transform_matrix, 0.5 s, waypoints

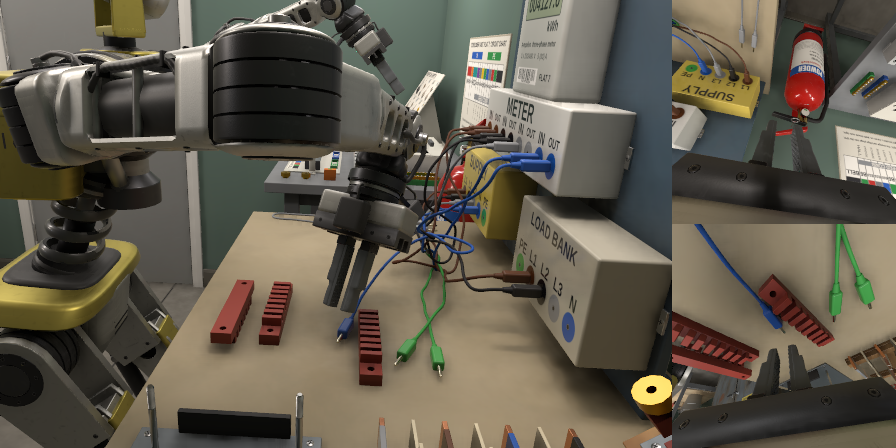R 347 -224 58, -27 -37 -89, 81 -59 0, 13. L 483 326 266, 64 -5 -77, 8 100 0, 21. Base. Camera 306 -764 334, 5 95 -32, 100 -4 4
right matrix: 0.519 0.809 -0.274 0.347 0.719 -0.587 -0.372 -0.224 -0.462 -0.004 -0.887 0.058; gripper: 0.013
left matrix: -0.766 0.081 0.637 0.483 0.064 0.997 -0.049 0.326 -0.639 0.003 -0.769 0.266; gripper: 0.021
base: 0.000 0.000 0.000

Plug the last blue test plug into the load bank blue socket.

right matrix: 0.459 0.853 -0.249 0.344 0.754 -0.522 -0.398 -0.228 -0.469 -0.005 -0.883 0.017
